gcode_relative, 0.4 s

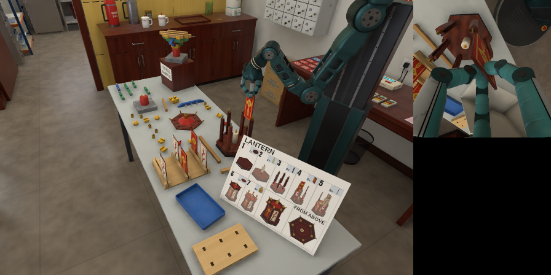R 283 -308 308, -4 1 -100, -24 97 2, 0, tips 0 -7 150, 10 6 152, -5 3 151. Base. Camera 1173 331 896, -54 -57 -62, -74 68 2

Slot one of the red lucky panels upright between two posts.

G91 G1 X0.1 Y-0.6 Z-54.1 A0.0 B0.0 C0.0 S15.4
